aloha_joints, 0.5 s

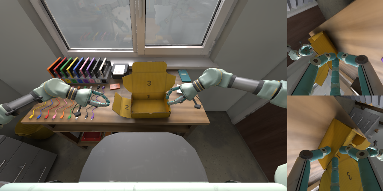R joints 83 56 -97 104 -73 57 103, 466 -148 69, -2 71 -70, -3 70 71, 24, tips 0 -20 147, 17 10 147, -18 10 146. L joints 52 66 -63 105 -75 63 95, 448 206 70, 8 -82 -57, -2 57 -82, 3, tips 0 15 146, 7 -3 147, -6 -3 147. Torso joints 243. Base. Head 0 49. Camera 102 1 536, 65 0 -76, 0 -100 0
[0.911, 1.150, -1.093, 1.838, -1.302, 1.107, 1.652, 0.02, 0.000, 0.015, 0.146, 0.007, -0.003, 0.147, -0.006, -0.003, 0.147, 1.443, 0.975, -1.692, 1.814, -1.273, 0.999, 1.795, 0.17, 0.000, -0.020, 0.147, 0.017, 0.010, 0.147, -0.018, 0.010, 0.146, 0.243, 0.000, 0.000, 0.000, 0.000, 0.854]

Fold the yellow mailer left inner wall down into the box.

[0.814, 1.129, -1.067, 1.789, -1.200, 1.051, 1.532, 0.00, 0.000, 0.007, 0.146, 0.004, -0.002, 0.146, -0.003, -0.002, 0.146, 1.440, 0.972, -1.697, 1.813, -1.280, 0.997, 1.799, 0.06, 0.000, -0.020, 0.147, 0.017, 0.005, 0.146, -0.015, 0.007, 0.145, 0.243, 0.000, 0.000, 0.000, 0.001, 0.854]
